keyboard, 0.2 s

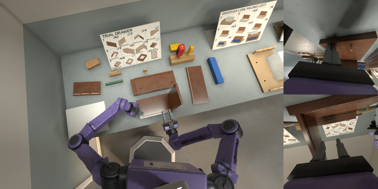R 155 1072 143, -24 8 97, -97 0 -24, 37. L -18 1149 143, 60 78 -18, 29 0 96, 4. Base. Camera 2008, -1 97 24, 100 1 0

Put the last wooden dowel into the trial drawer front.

R> d18 f10 s10 k2 e4 j2 x13 L> r1 z15
